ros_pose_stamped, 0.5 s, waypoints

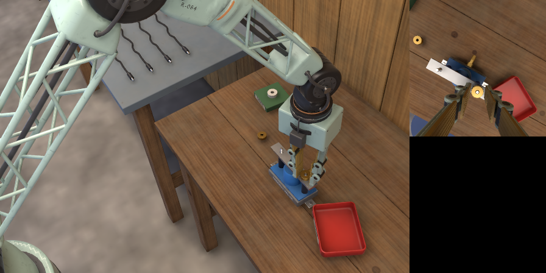R 791 -103 120, 0 0 -100, 36 -93 0, 35. Camera 313 -652 1140, 24 60 -76, 86 -50 -12
pose: {position: {x: 0.7910, y: -0.1031, z: 0.1199}, orientation: {x: -0.983, y: -0.184, z: 0.002, w: 0.000}}
gripper: {position: 0.0348}

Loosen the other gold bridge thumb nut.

pose: {position: {x: 0.7902, y: -0.1026, z: 0.1197}, orientation: {x: -0.984, y: -0.178, z: 0.002, w: 0.000}}
gripper: {position: 0.0178}
